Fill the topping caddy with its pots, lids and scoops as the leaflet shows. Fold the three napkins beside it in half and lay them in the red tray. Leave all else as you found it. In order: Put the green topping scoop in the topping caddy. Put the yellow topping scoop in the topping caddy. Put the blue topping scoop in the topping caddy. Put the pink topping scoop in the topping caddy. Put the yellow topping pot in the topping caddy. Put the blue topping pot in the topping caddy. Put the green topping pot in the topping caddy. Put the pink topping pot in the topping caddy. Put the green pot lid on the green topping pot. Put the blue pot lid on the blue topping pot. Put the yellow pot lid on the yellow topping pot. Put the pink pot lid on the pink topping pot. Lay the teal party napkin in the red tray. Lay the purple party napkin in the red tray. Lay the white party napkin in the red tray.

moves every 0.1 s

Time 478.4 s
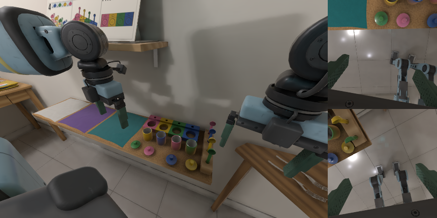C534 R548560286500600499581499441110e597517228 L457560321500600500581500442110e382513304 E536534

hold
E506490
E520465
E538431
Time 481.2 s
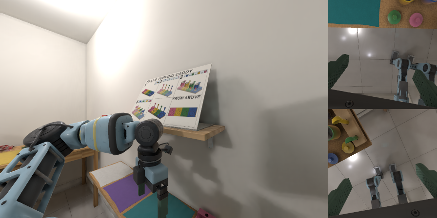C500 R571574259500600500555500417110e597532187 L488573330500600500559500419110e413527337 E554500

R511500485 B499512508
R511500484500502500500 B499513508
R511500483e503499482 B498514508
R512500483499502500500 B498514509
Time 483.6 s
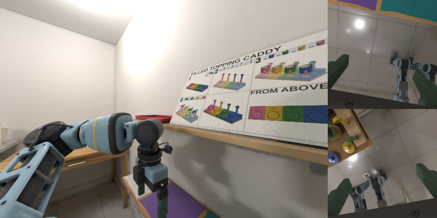C500 R603573207499600500540500408110e597543134 L488573330500600500559499419110e413527336 E554500

R509500481500502500500 B499514509
R509500482 B499513508
R508500483499502500500 B498512508
R508500484 B498512507
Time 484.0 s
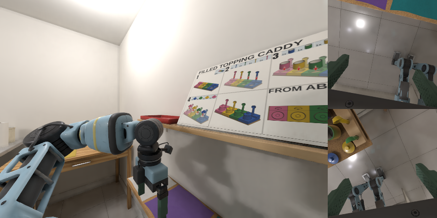C500 R606573200500600499538500407110e594545129 L488573330500600500559500419110e412527337 E554500

R507500485500501500500 B499511507
R506500486500501500500 B499510506
R507501487500501500500 B499510506
R506500488500501500500 B499509506
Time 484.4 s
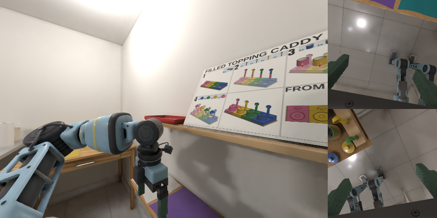C500 R609573194499600499536500407110e592547124 L488573330500600500559500419110e413527337 E554500

R504499490500501500500 B500508505
R503500492500501500500 B500507504
R504501492 B499506503
R503500493 B499504503
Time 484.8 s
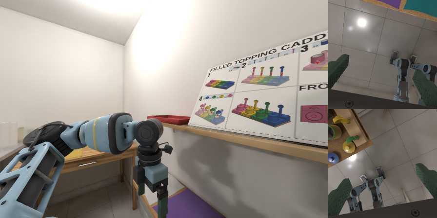C500 R611573190499600499535500406110e590548122 L488573330500600500559500419110e412527337 E554500

R502499495 B499503502
R502500497500501500500 B500503502
R501501498e498497498
R500500499
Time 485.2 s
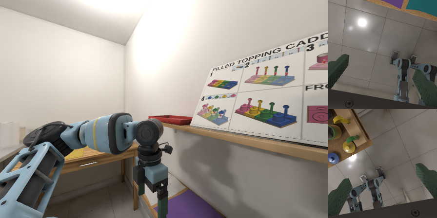C501 R612573189499600499534500406110e590549121 L488573330500600500559500419110e412527337 E554500

hold
hold
hold
hold
E493505
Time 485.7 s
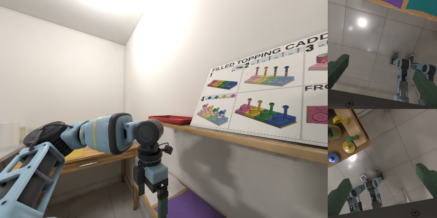C500 R612573189499600499534500406110e590548121 L488573330500600500559500419110e412527337 E554500

E474516
E444535
E411555
E382573
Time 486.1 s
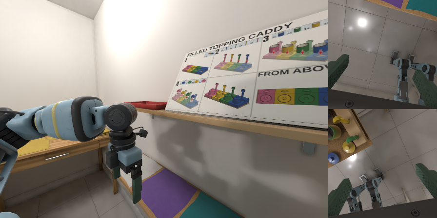C509 R618570217499600499556500417110e613545146 L464569324500600500577500436110e388523312 E540509

E360586
E348593
E347594
E357588
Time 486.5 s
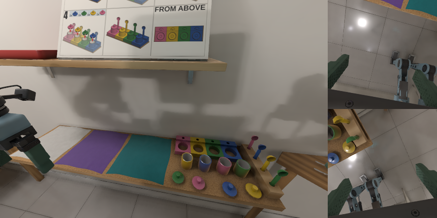C532 R601561289500600499594500467110e639536229 L413560285500600500600500494110e360514230 E504531

E378575
E407557
E441536
hold
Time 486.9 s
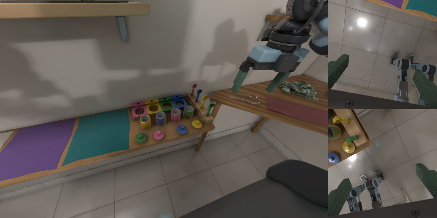C546 R570556325500600499600500505110e628531284 L398555250500600500595500532110e369509179 E481545

hold
hold
hold
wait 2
R498504501502499500460
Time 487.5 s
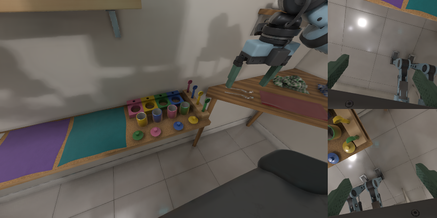C546 R568556327500600499600500507110e626530287 L397555248500600500594500534110e370509177 E480546

R496508502504498501460
R494512502507497502460
R492515503509497502460
R490520505511496502462
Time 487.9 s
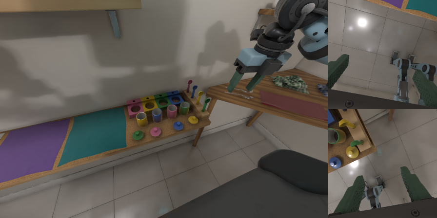C546 R565561329498599511599501511055e628532286 L397555248500600500594500534110e370509177 E480546

R488523506512495503500
R487524506513495503500
R488523505514495503500
R487523505514495503500
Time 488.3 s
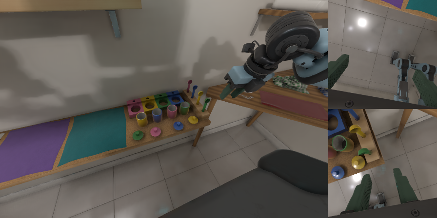C546 R560570331493596527598501518038e631536283 L397555248500600500594500534110e370509177 E480546

R487523505513495503500
R487523505513494503500
R488523505513494503500
R489520504512495503500
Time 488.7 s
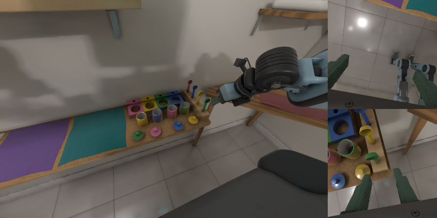C546 R554582333486588546596501528038e633540280 L397555248500600500594500534110e370509177 E480546

R491516503510496502500
R493513503508497502500
R494509502505498502500
hold
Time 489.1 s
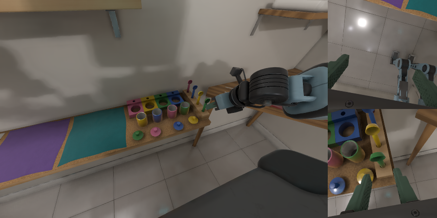C546 R551587334482582554595500532038e634542278 L397555248500600500594500534110e370509177 E480546

R499501500501500500500
hold
hold
R499503503
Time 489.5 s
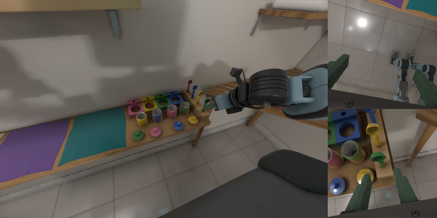C546 R551587334482582555595500532038e634542279 L397555248500600500594500534110e370509177 E480546

R498506505
R497509508
R496512511
R496516513
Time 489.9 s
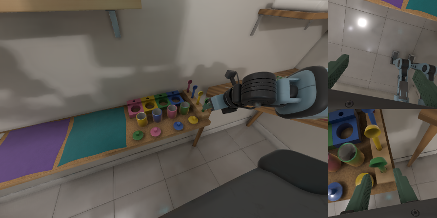C546 R550591338482582554595500531038e632543281 L397555248500600500594500534110e370509177 E480546

R495518515500499500500
R495516514e493499510
R496513512
R497509509
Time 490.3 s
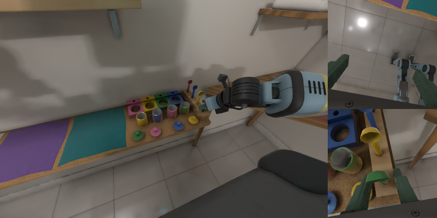C546 R548598344482582554595500532038e630543285 L397555248500600500594500534110e370509177 E480546

R498507506
R498504503
hold
hold
hold
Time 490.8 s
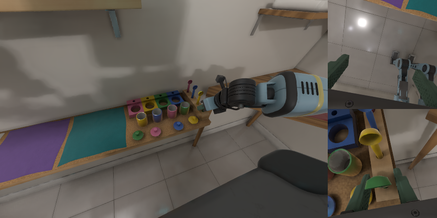C546 R547599345481582554595500532038e629544286 L397555248500600500594500534110e370509177 E480546

R500500500500500500492
hold
R500500500500500500492
hold
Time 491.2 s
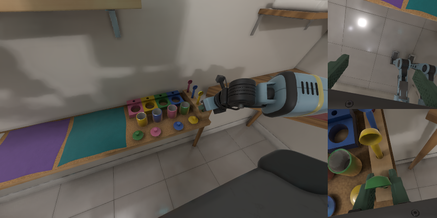C546 R547599345481582554595500532024e629544286 L397555248500600500594500534110e370509177 E480546

R501500500500500500492
hold
R500500500500500500493
hold
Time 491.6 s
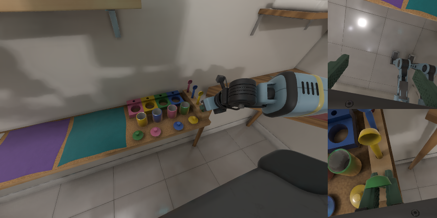C546 R547599345481582554595500532011e629544286 L397555248500600500594500534110e370509177 E480546

R500500500500500500496
hold
R500500500500500500496
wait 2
R500494500
R500488499
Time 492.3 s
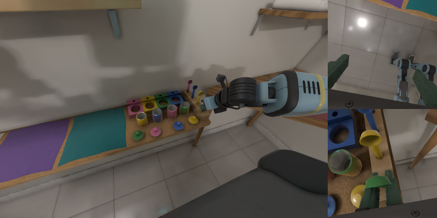C546 R547597345481582554595500532011e629544286 L397555248500600500594500534110e370509177 E480546

R500480499
R499475500500501500500
R498469500
R494467500
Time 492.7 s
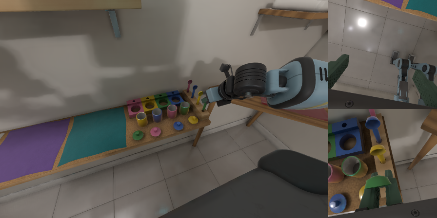C546 R547586345482582554595500531011e629541286 L397555248500600500594500534110e370509177 E480546

R482475500
R469486501
R463495504e470490530
R463499508
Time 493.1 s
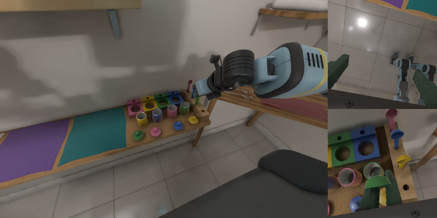C546 R534581346482582554595500531011e620538295 L397555248500600500594500534110e370509177 E480546

R465500513
R466500518
R468500522
R469500523
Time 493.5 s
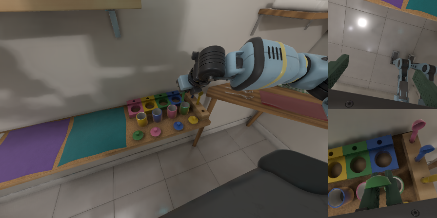C546 R520581354482582554595500531011e607536306 L397555248500600500594500534110e370509177 E480546

R470501523
R470501523
R470500523e468496513
R469500523
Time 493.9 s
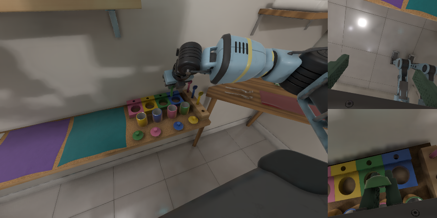C546 R507581364482582554595500531011e593535312 L397555248500600500594500534110e370509177 E480546

R469500523
R471501522
R475503519
R481507515
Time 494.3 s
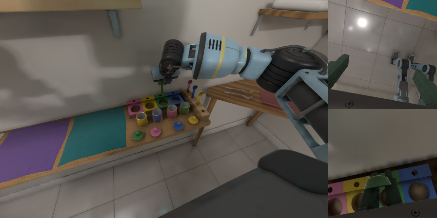C546 R495582373482582554595500531011e579536316 L397555248500600500594500534110e370509177 E480546

R489511508
R496512503
R500508500
hold
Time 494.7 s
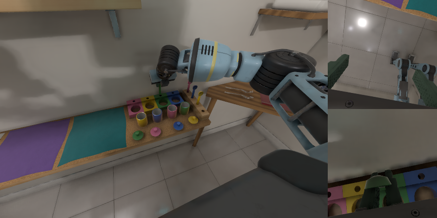C546 R493586375482582555595500531011e575538317 L397555248500600500594500534110e370509177 E480546

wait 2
R501501500
R502503501
R502505501
R501505501
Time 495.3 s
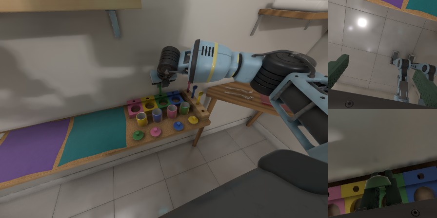C546 R494588375482582555595500531011e576539317 L397555248500600500594500534110e370509177 E480546

R501506500
R500506500
R500506500
R500505500
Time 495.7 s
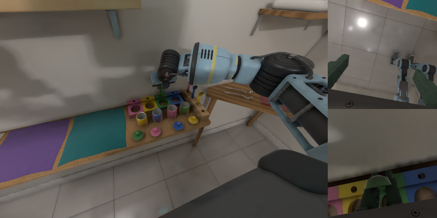C546 R494590375482582555595500531011e576540317 L397555248500600500594500534110e370509177 E480546

R500506500499500500500
R500506500
R500507499
R500506500
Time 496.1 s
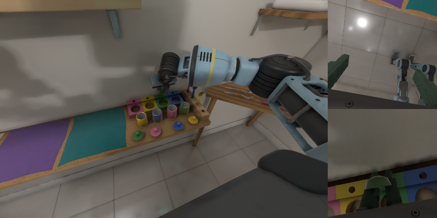C546 R494592375482582554595500531011e576541317 L397555248500600500594500534110e370509177 E480546

R500506500
R500506500
R500506500
R500506500
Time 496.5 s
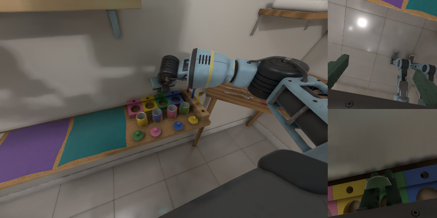C546 R494595375482582554595500532011e576542317 L397555248500600500594500534110e370509177 E480546

R500506500
R500505500
R500505500
R500505500
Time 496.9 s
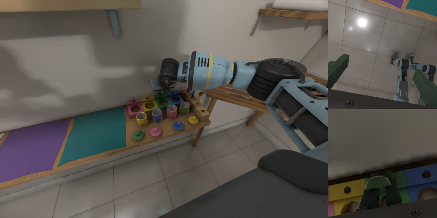C546 R494597375482582554595500532011e576543317 L397555248500600500594500534110e370509177 E480546

R500506500
R500506500
hold
R500500500
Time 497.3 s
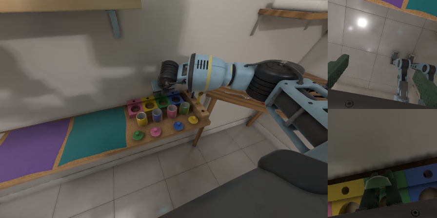C546 R494599375482582554595500531011e575544318 L397555248500600500594500534110e370509177 E480546

hold
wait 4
R500500500500500500527
hold
hold
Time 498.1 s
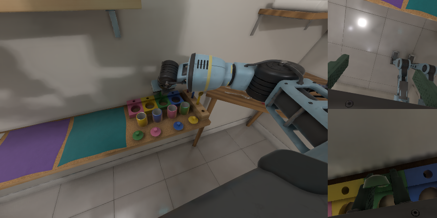C546 R494599375482582554595500532026e575544317 L397555248500600500594500534110e370509177 E480546

hold
hold
hold
hold
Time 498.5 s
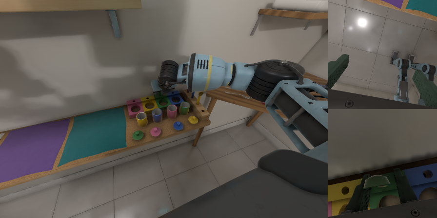C546 R494599375482582554595500532038e575544317 L397555248500600500594500534110e370509177 E480546

hold
hold
hold
hold
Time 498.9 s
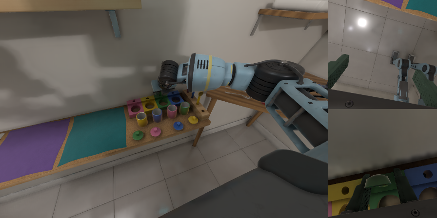C546 R494599375482582554595500532038e575544317 L397555248500600500594500534110e370509177 E480546

hold
hold
R502497495
R504493490
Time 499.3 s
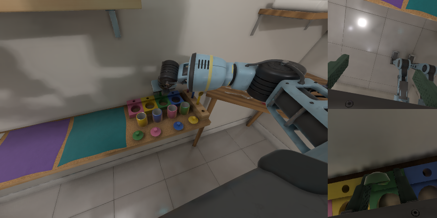C546 R494598373482582554595500532038e576544317 L397555248500600500594500534110e370509177 E480546

R506488484501500500500
R508486480
R513485476
R519487474
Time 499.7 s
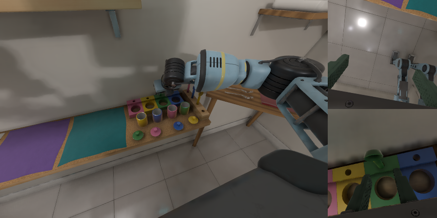C546 R499592364482582555595500532038e582541316 L397555248500600500594500534110e370509177 E480546

R527491475
R532496478
R534499480
R534499480
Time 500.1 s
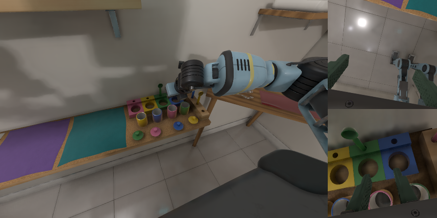C546 R512590355482582555595500531038e596540311 L397555248500600500594500534110e370509177 E480546

R534499480
R534499481
R536500484
R537501489e534499476
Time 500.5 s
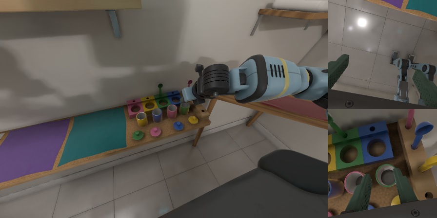C546 R527590347482582555595500532038e611541303 L397555248501600500594500534110e370509177 E480546

R537503496
R537505503
R534510510
R528512516
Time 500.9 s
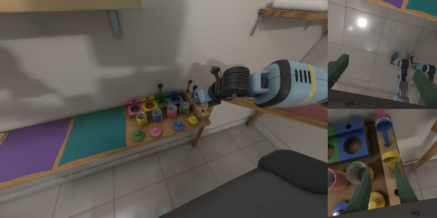C546 R541592348482582554595500532038e624542292 L397555248500600500594500534110e370509177 E480546

R514514520
R501515521
R494513518
R495509513
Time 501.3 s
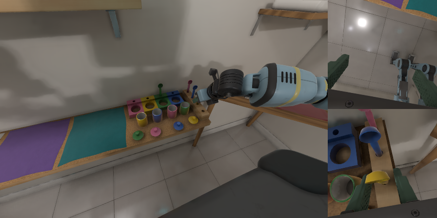C546 R544598356482582554595500532038e623544293 L397555248500600500594500534110e370509177 E480546

R498504506
hold
hold
R500500500
R500500500500500500492
